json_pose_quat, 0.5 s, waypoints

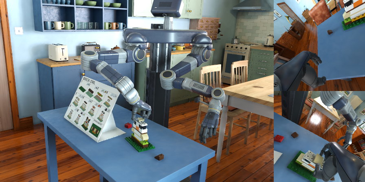R 395 -227 131, -5 -3 -100, -33 95 -2, 16, tips 18 25 107, 18 67 108, 7 45 63, -11 42 56, -22 42 51. L 483 96 58, 0 1 -100, -75 67 0, 47, tips 15 -16 124, 24 -77 125, 6 -77 125, -10 -40 66, -21 -39 60. Base. Camera 1565 -470 641, -94 18 -28, 17 98 3
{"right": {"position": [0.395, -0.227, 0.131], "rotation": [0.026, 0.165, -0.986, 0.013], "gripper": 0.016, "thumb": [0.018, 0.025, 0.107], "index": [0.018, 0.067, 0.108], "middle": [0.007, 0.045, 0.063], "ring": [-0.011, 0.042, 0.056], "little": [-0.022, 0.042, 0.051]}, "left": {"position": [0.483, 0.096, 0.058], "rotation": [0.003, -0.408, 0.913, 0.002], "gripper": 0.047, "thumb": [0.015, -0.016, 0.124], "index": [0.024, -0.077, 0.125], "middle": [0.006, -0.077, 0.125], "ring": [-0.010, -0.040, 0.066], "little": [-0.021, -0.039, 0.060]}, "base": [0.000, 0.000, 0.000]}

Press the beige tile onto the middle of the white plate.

{"right": {"position": [0.394, -0.227, 0.127], "gripper": 0.001, "thumb": [0.019, 0.042, 0.099], "index": [0.021, 0.050, 0.100], "ring": [-0.011, 0.043, 0.056], "little": [-0.022, 0.041, 0.051]}, "left": {"thumb": [0.015, -0.015, 0.124], "middle": [0.006, -0.078, 0.125], "little": [-0.021, -0.039, 0.059]}}
